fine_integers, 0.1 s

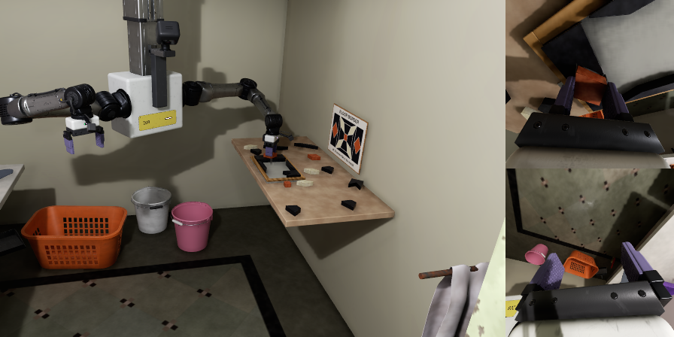R 379 -492 1131, 0 0 -100, 0 -100 0, 94. L 372 510 875, -1 -1 -100, 37 -93 0, 46. Base. Camera 1683 -1077 1636, -62 68 -39, 72 69 6
37854,-49236,113066,31398,29,-7,9400,37249,51037,87511,30814,5842,-126,4610,0,0,0

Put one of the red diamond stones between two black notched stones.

37845,-49226,113062,31400,29,-8,9400,37237,51034,86909,30819,5852,-128,3725,10,-4,0
